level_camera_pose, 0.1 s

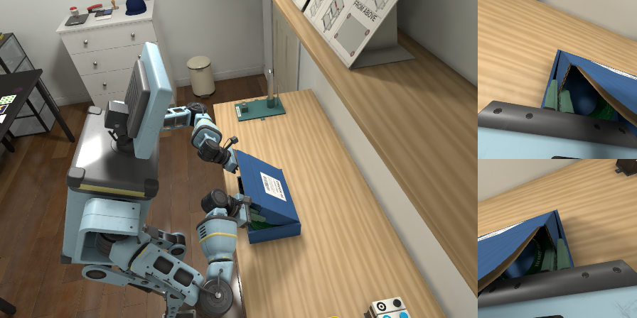R -5 971 669, 74 66 10, 8 6 -99, 3. L -46 975 932, 73 67 12, 21 -5 -98, 3. Base. Camera 1116, -6 70 71, 100 9 0
R499743417574566510508506401003 L489744483573567512521495402003 B500500500

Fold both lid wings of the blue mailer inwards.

R499743417574567509507505400004 L489744483573568512521495402022
